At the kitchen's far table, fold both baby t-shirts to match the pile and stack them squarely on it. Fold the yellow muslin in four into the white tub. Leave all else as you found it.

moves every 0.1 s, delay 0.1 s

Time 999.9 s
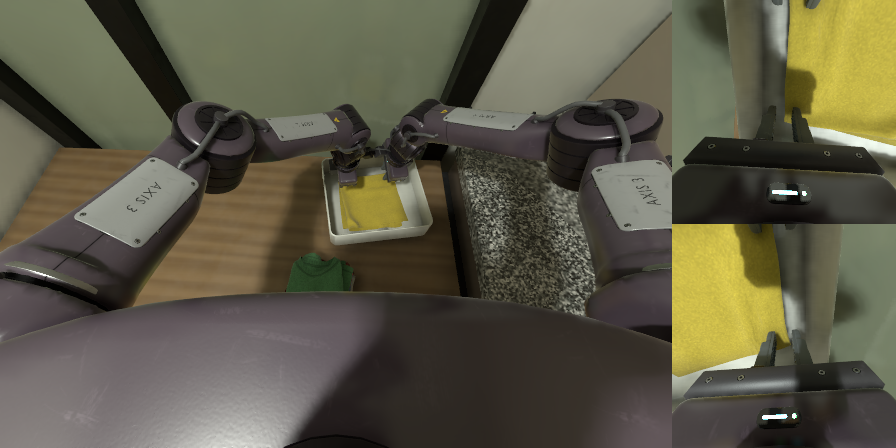C564 R535675376493596529488471595022e577567305 L503675372500596529511529405022e456570307 E500564

R499482498 L499482498
R500482498 L499482498500500499500
R501481497 L498482496
R502481496 L497481495
R502481493 L496481493
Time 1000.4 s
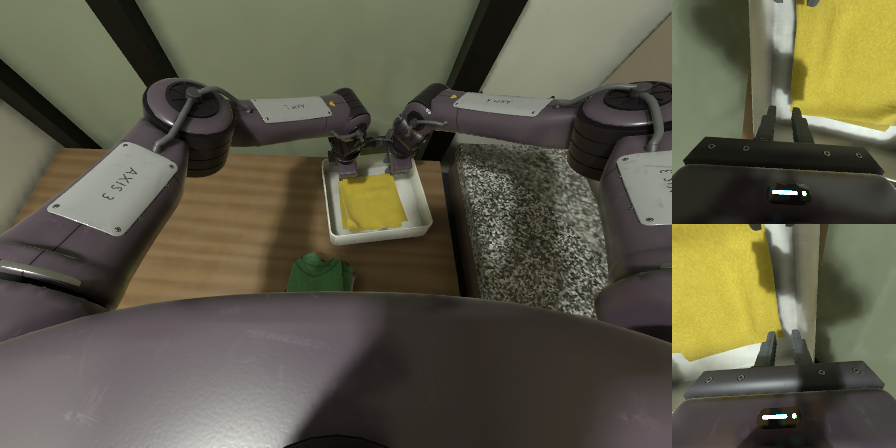C564 R536665375493596529488471595022e582560304 L503665371501596529512529405022e450563310 E500564

R504481491 L495481490
R505482490 L495481488500501499500
R506481490500500501518 L494482488500501499518
R507482489 L494482488
R507482489 L495483487
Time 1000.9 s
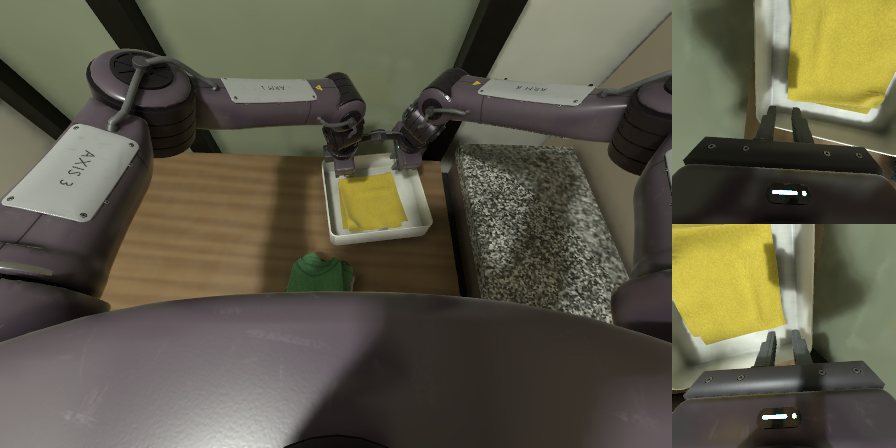C564 R539655370492595529489470595022e590554301 L501655365502595530511529405022e441556311 E500564

R506483489499500500500 L494483488499500499500e490489501
R507484489498499501500e506489496 L494484487e489487501
R507485489498499501500e507490496 L493484487498500499500e487490500
R507485489498500500500 L493485487498500499500
R508486488498500500500 L493486487498500499500
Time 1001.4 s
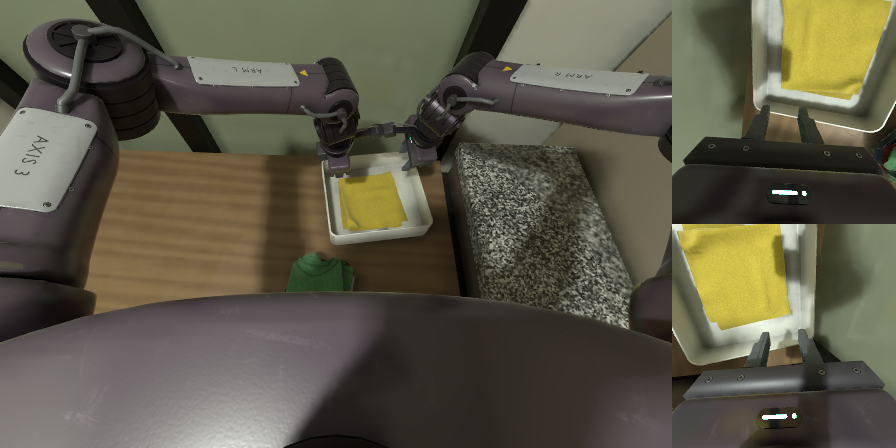C564 R543646365491596526488473596040e597548297 L498646359503596527511527404040e433549311 E500564

R508486489498500500500 L492487487498500499500
R508487489498500500500 L493487487498500499500
R508488489498500501500 L493488487498500499500
R509488489498500501500 L492489487498500499500
R508489489 L493490488
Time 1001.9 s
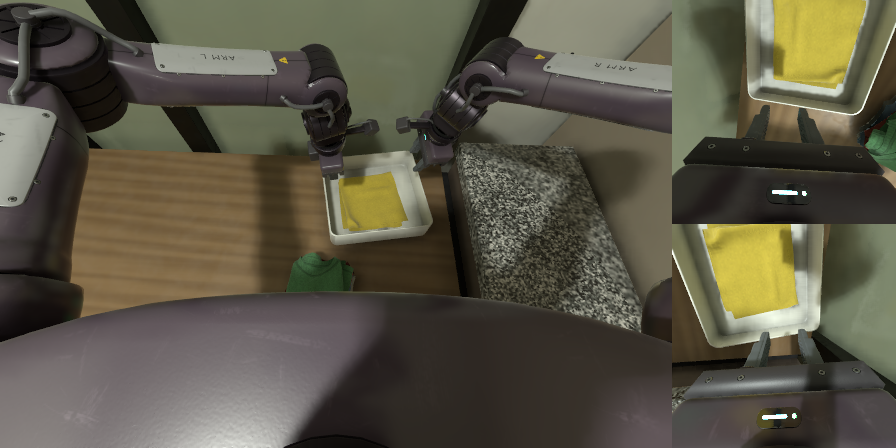C564 R548640360490597523489476596040e602546293 L494640353505597524512524404040e427546311 E500564

R507491490498500500500 L493491488499500499500
R507492491 L493492489499500499500
R506492491499499500500 L493492490
R506493491499499500500 L494493491499501500500
R503495494499500500500 L497496493
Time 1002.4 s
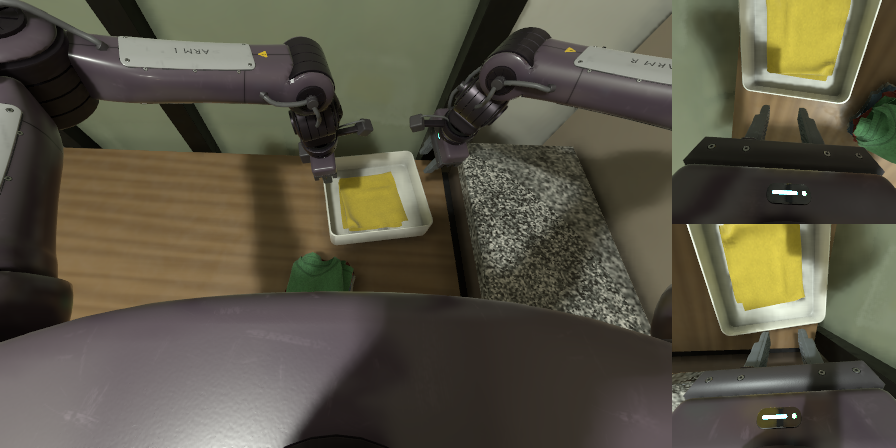C564 R553635355489597520488479597040e607544288 L491635347506597522511522403040e420543309 E500564

R501498498 L498499497499500500500
hold
hold
hold
hold
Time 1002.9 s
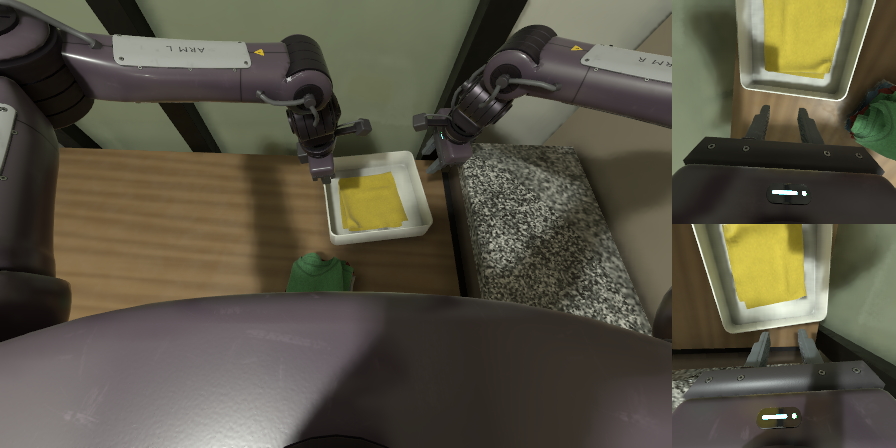C564 R553635354489597520488479597040e607544287 L491635347506597521511521403040e420543309 E500564

hold
hold
hold
L499499499
hold
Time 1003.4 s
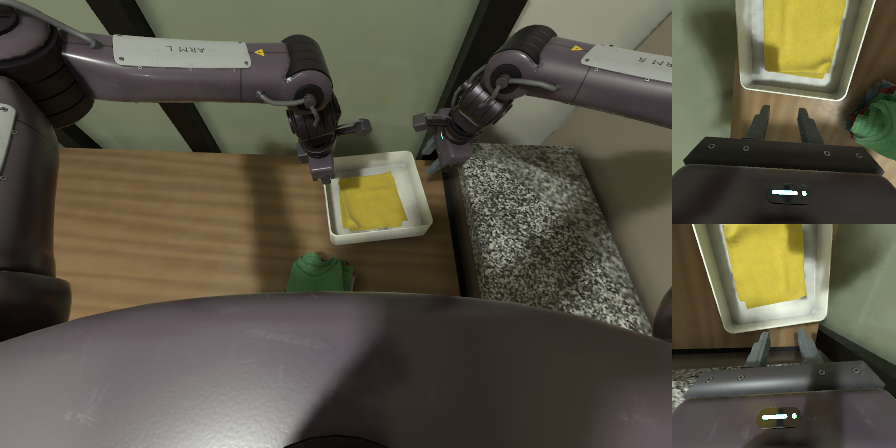C564 R553635354489597520488479597040e607544288 L491635347506597521511521403040e420543309 E500564

hold
hold
hold
hold
hold
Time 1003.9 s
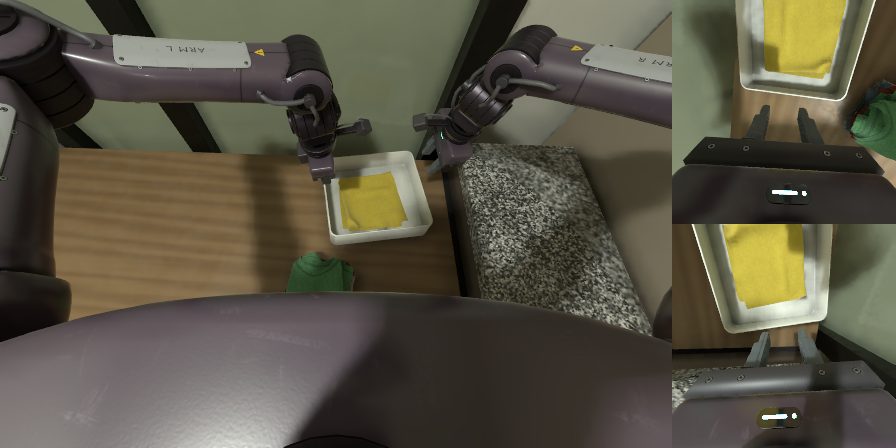C564 R553635354489597520488479597040e607544288 L491635347506597521511521403040e420543309 E500564

done
